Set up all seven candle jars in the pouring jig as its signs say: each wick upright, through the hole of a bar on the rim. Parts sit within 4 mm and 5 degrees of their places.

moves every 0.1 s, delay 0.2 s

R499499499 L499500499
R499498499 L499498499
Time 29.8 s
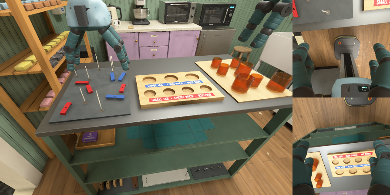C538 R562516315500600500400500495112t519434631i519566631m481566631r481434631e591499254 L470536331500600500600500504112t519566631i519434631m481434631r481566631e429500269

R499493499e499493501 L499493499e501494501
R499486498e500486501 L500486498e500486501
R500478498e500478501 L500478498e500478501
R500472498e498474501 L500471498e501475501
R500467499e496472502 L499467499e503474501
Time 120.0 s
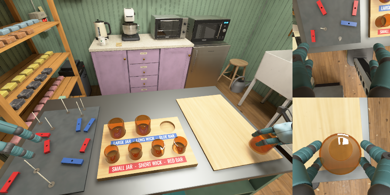C538 R623618332498593537600500506063t519460631i519539631m481540631r481460631e627551237 L417571293499598521600500504112t519566631i519434631m481434631r481566631e372554233

Rt500511499i500483498m500485498r500516498
Rt500523496i500465491m500467492r500534492
Rt500532491i500454482m500456483r500547483
R498498500r500545483
R492494502t499527494i500458486m500459486r500541486
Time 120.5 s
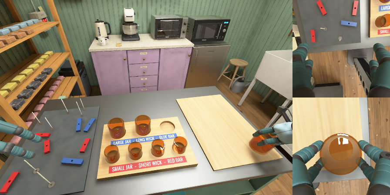C538 R623618332498593537600500506058t519463631i519537631m481536631r481463631e627551237 L417571293499598521600500504112t519566631i519434631m481434631r481566631e372554233

R482488504500500500500t499523496i500463489m500464489r500536489
R467485508t499520496i500466490m500467490r500532491
R452486511500501500500t499519497i500469492m500470492r500530492
R440489514500501500500t499518497i500470493m500471493r500528493
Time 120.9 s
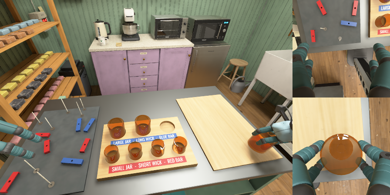C538 R619616333498593537600500506057t520464630i519537631m481536631r481464631e627551238 L417571293499598521600500504112t519566631i519434631m481434631r481566631e371554233

R435492516t499517497i500471493m500472493
R433493517499501500500i500472494m500473494r500527494
R433494517e491523544
R432494517500501501500e486520548
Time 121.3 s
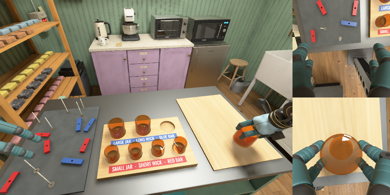C538 R599613338499593537600499505057t519463630i519537631m481536631r481463631e626558248 L417571293499598521600500504112t519566631i519434631m481434631r481566631e372554233

R432494516500501501500i500471493m500472493
R432495516
R432495516500501500500
R432495516500501500500
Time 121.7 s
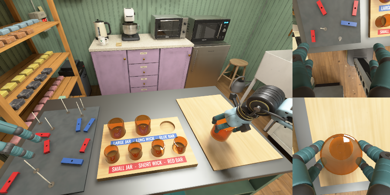C538 R576611344499593536600500503057t519463630i519537631m481536631r481463631e620565265 L417570293499598521600500504112t519566631i519434631m481434631r481566631e372554233

R432495516
R433495516500501501500
R434495515
R439497514500501501500
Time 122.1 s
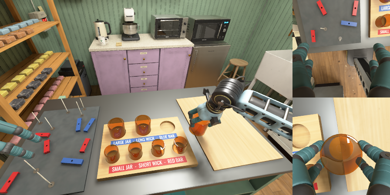C538 R549609351500594535600500502057t519463630i519537631m481536631r481463631e607570283 L417570293499598521600500504112t519566631i519434631m481434631r481566631e372554232

R446499512
R459503510
R472507506
R486506503
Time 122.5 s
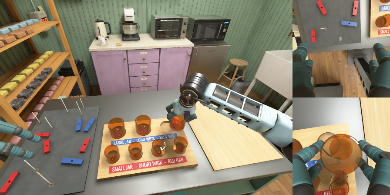C538 R532609356500594534600500501057t519463630i519537631m481536631r481463631e592571294 L417571293499598521600500504112t519566631i519434631m481434631r481566631e372554232

R495503500
R500500499500500500500
hold
hold
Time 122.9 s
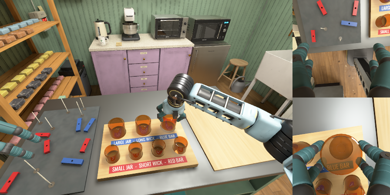C538 R526611357500594535600500501057t519463630i519537631m481536631r481463631e589572296 L417570293499598521600500504112t519566631i519434631m481434631r481566631e372554232

hold
R500501499
R500503498
R500504498
R501505498
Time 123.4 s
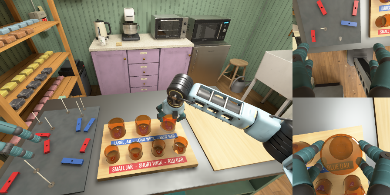C538 R526612357500594534600500501057t519463630i519537631m481536631r481463631e589572296 L417570293499598521600500504112t519566631i519434631m481434631r481566631e372554232

R501505499
R501506499
R501506499
R501506499
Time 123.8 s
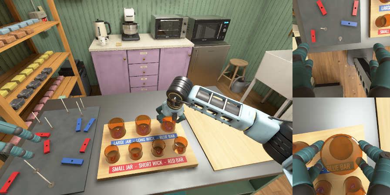C538 R526614357500594534600500501057t519463630i519537631m481536631r481463631e589573296 L417570293499598521600500504112t519566631i519434631m481434631r481566631e372554232

R501505499
R501505499
R501505498
R501505498
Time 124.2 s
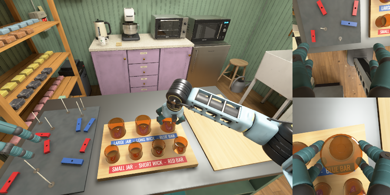C538 R526616357500594534600500501057t519463630i519537631m481536631r481463631e589574295 L417570293499598521600500504112t519566631i519434631m481434631r481566631e372554232

hold
R500502499
R501499499
hold
hold
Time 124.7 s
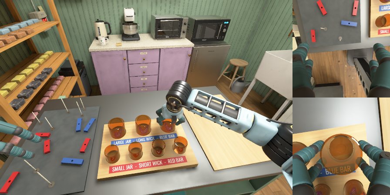C538 R526617357500594535600500501057t519463630i519537631m481536631r481463631e589574295 L417571293499598521600500504112t519566631i519434631m481434631r481566631e372554233

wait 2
Ri501471493m501472493r501528494
Rt499512498i501479496m501480496r501520496
Rt500504500i500494500m500494500r500506500
Rt500499500i500501500m500501500r500499500
Rt500497500i500503500m500503500r500497500
Rt500495500i500505500m500505500r500495500
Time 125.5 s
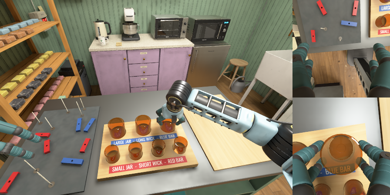C538 R526617357500594534600500501060t519462630i519538631m481538631r481462631e589574295 L417571293499598521600500504112t519566631i519434631m481434631r481566631e372554232

Rt499491501i500509500m500509500r500491500
Ri500507500m500507500
R500500499t499497501i500504500r500496500
R500497499m500501500
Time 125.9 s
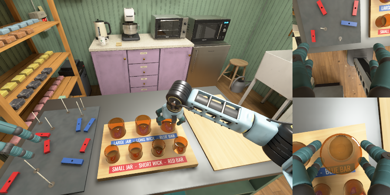C538 R526617357500594534600500501076t519454631i519545631m481545631r481455631e589574295 L417570293499598521600500504112t519566631i519434631m481434631r481566631e372554232

R500488499t500501500
R502475498499500500500
R508461493
R516453485
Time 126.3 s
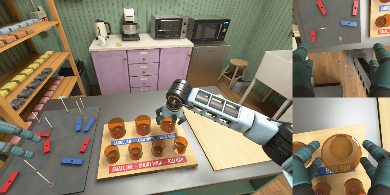C538 R526614357500594534600500501076t518454631i519546631m481546631r481453631e589573296 L417571293499598521600500504112t519566631i519434631m481434631r481566631e372554232

R527455472498500500500
R538462462497501500500
R546471455496501499500
R549478452
